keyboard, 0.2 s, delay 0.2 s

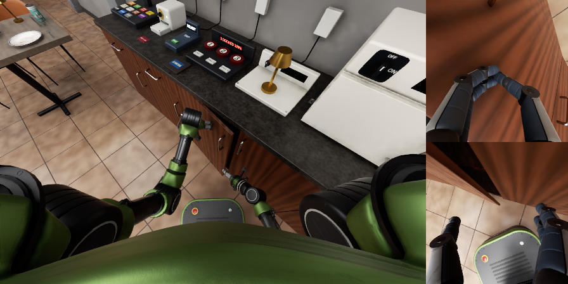R 133 853 232, 3 85 53, 92 19 -35, 126, tips 0 -75 146, 12 74 147, -12 74 147. L -27 684 468, 54 75 38, -84 54 12, 0, tips 0 3 144, 12 -5 146, -12 -5 146. Camera 1457, 0 88 48, 100 0 0

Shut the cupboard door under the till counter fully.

L> d10 f3 w7 l1
